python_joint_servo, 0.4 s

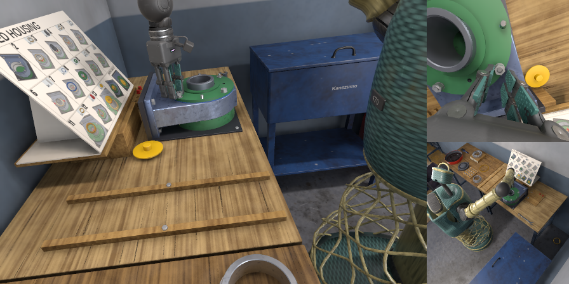R joints 137 28 37 107 -53 -59 73, 710 -145 981, 0 0 -100, 40 92 0, 25. Torso joints 564. Base. Camera 481 559 1266, 14 -82 -55, -99 -11 -9
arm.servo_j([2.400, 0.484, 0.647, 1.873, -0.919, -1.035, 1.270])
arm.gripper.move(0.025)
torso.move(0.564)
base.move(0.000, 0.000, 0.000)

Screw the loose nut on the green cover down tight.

arm.servo_j([2.444, 0.489, 0.641, 1.974, -0.931, -0.995, 1.339])
arm.gripper.move(0.024)
